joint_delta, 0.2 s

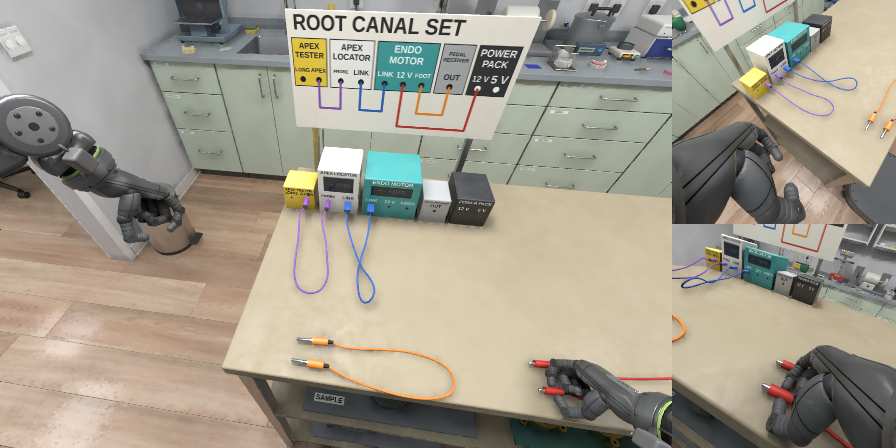R joints 78 103 -122 127 65 -11 36, 324 -320 -3, -2 43 -90, 100 6 1, 4, tips 15 27 90, 15 50 91, 5 36 62, -8 34 55, -18 33 50. L joints 113 84 -107 111 109 -77 13, 404 331 191, -45 -18 -87, -86 35 37, 18, tips 14 -18 91, 14 -61 91, 5 -36 62, -8 -33 55, -18 -33 50. Torso joints 755. Base. Head 8 46. Camera 131 12 547, 69 10 -72, 14 -99 0

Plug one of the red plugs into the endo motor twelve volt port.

R499498499498501502499497t499501500i500497500m500500500r500500501l500500500 L500499500500500500500501t499500500i500500500m500500500r500500500l500500500 B500500500 E499500
